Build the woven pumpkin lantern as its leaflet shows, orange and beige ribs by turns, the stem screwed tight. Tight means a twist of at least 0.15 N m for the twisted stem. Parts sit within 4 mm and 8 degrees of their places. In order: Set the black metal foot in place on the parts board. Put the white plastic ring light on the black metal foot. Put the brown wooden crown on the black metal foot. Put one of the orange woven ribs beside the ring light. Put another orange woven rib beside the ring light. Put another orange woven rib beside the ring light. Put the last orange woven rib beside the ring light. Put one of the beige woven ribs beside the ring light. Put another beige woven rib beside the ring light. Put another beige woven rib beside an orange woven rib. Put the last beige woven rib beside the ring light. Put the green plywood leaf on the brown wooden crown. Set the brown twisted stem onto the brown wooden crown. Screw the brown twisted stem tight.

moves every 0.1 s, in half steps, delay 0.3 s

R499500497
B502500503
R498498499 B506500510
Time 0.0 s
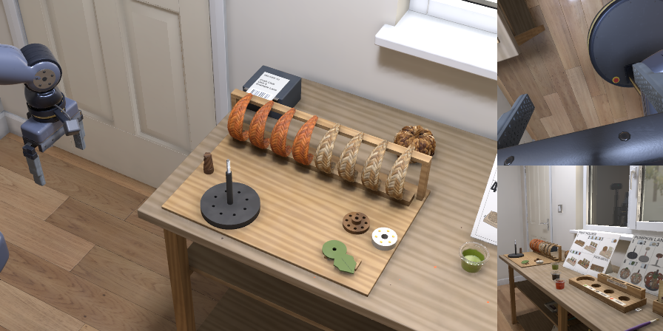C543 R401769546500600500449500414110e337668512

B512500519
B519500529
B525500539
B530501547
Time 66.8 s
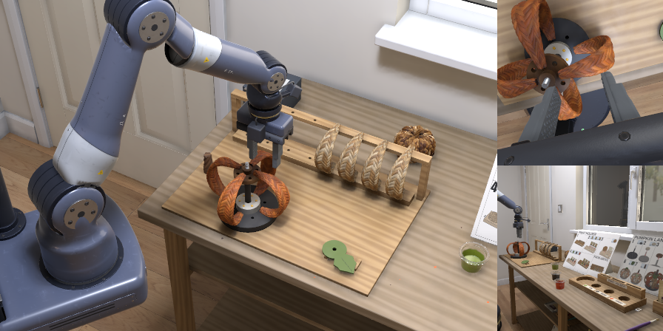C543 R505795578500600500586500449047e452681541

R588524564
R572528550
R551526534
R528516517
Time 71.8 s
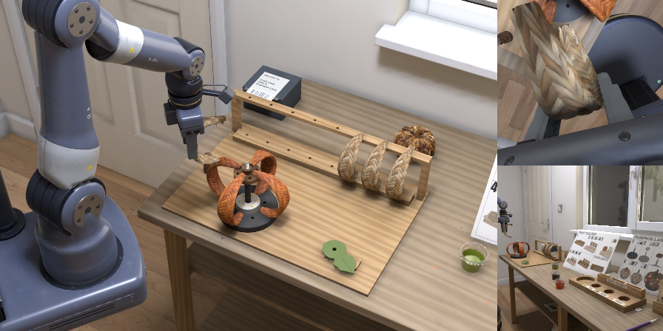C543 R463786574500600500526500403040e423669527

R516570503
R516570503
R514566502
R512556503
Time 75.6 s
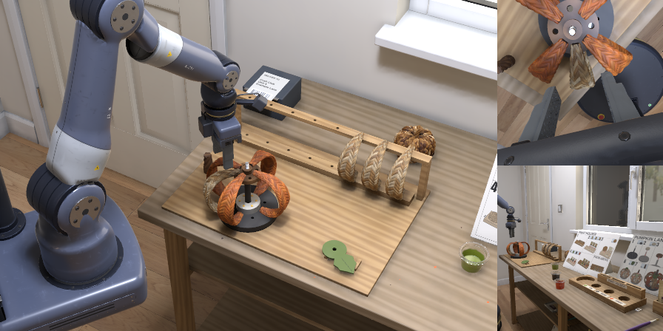C543 R483795579501600501544500410047e438675538

R627504525501466498500
R623504525501466498500
R623506525499466497500
R622510527499468497500
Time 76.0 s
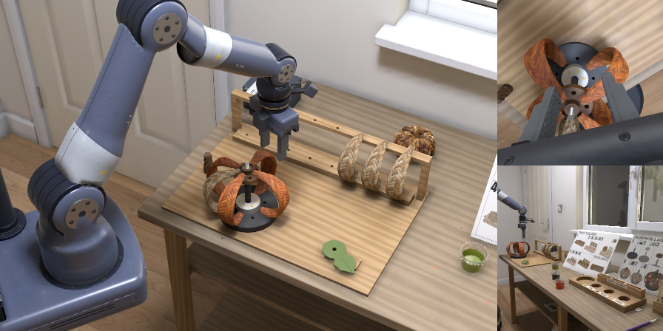C543 R510796585499600501565501424047e454684545

R615516528501472498500
R597522524501478498500
R563526520501488498500
R532520512
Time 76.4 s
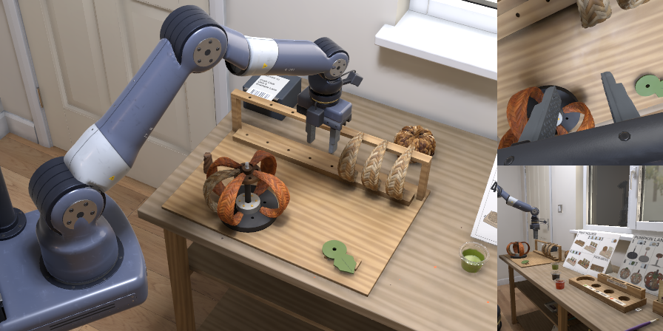C543 R537798591500600500582500442047e471700550

hold
R500500500501500498500
R498498499
hold
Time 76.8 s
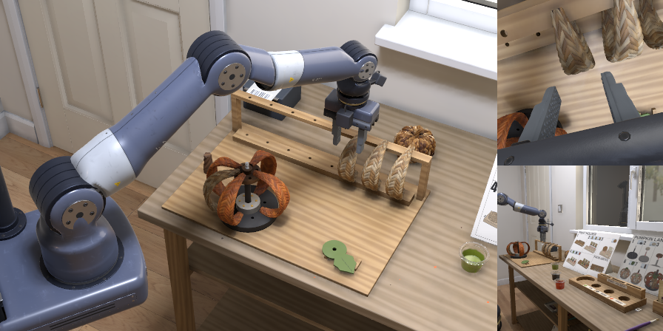C543 R549803595500600500586500449047e481716554

R499510497
R497528497
R497548497
R497560497
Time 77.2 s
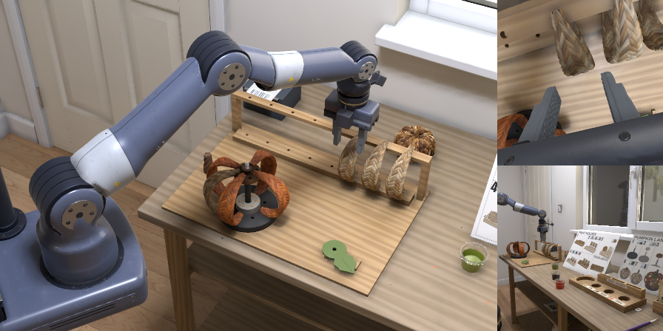C543 R549803595501600500586500449047e481716554

R499562497
R499560497
R499548497
R498530499
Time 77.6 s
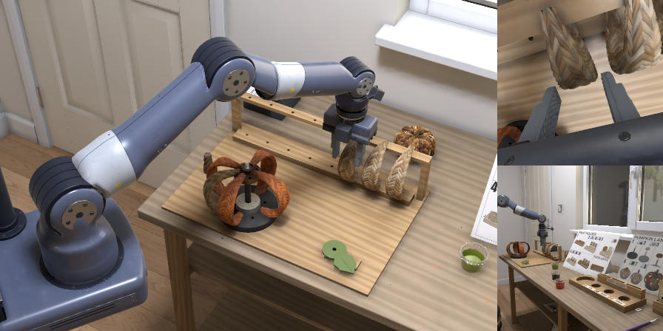C543 R549815595500600500586500449047e482720555

R498516499
hold
hold
R499498497502498501483
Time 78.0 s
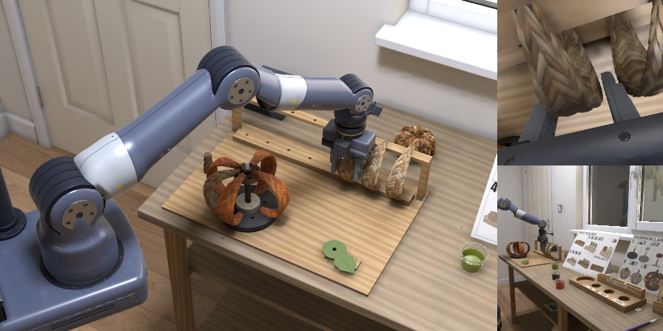C543 R549824595501600500586500449047e485725556

hold
R499500497500500500500
hold
hold
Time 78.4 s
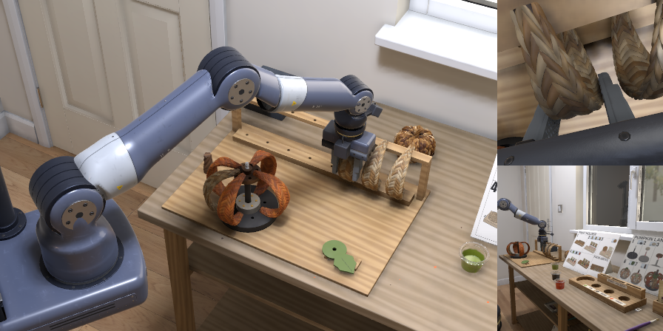C543 R549824595500600501587500450040e485726556

hold
R499482497
R494464495
R477456483501504498500
R460462473500510500500
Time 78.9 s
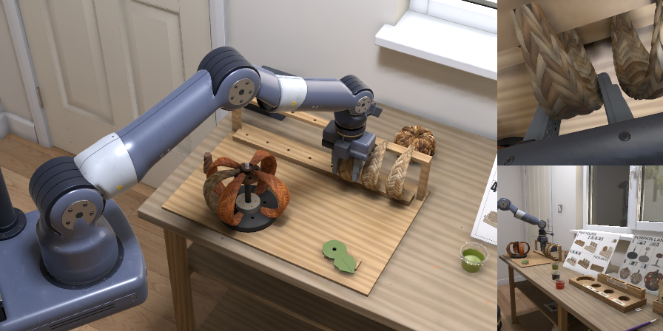C543 R549824595500600501587500450040e485726556

R445466486500526500500
R436474511499546502500
R431486546499568502500
R428496577500586500500
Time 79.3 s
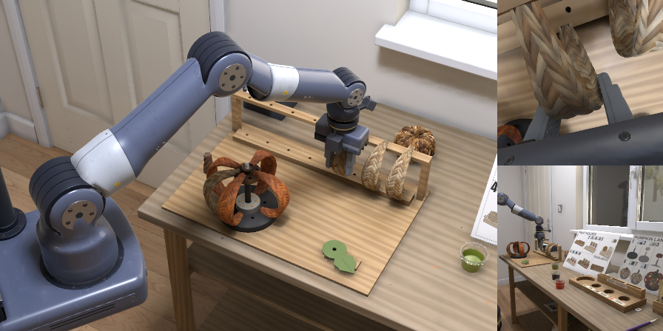C543 R543816591501600501583500444040e481716554

R423502593500598500500
R420504595502606501500
R413508586502610501500
R406510572502610501500
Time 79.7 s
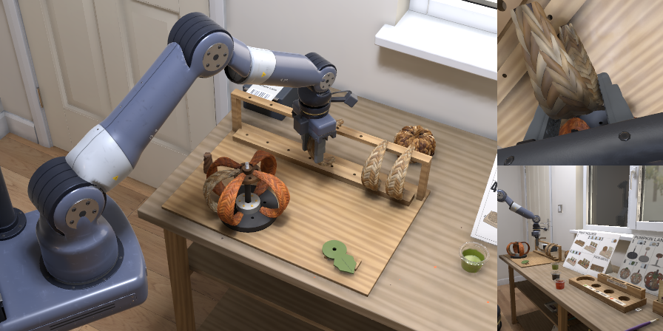C543 R528814603501600500541500409040e473708558

R400514556502612501500
R400516542502610501500
R404516533502604501500
R414512520502592501500
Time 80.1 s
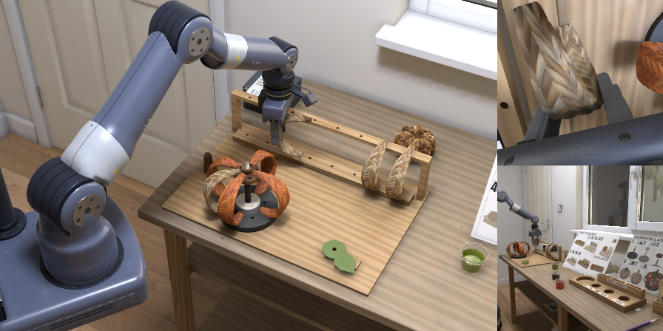C543 R508816621501600500462501408040e463708569

R436506491502572501500
R459500464499550502500
R482494442499528502500
R498490427500512500500
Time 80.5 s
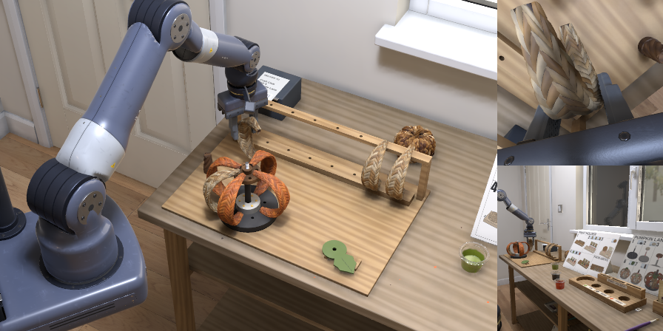C543 R488820627501600501410501457040e454705574

R506490424
R506494433
R504504451
R502514472
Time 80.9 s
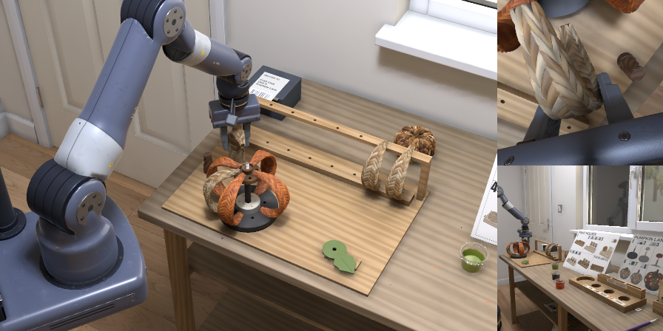C543 R485819614500600501403501475040e452698569

R499512487
hold
hold
hold
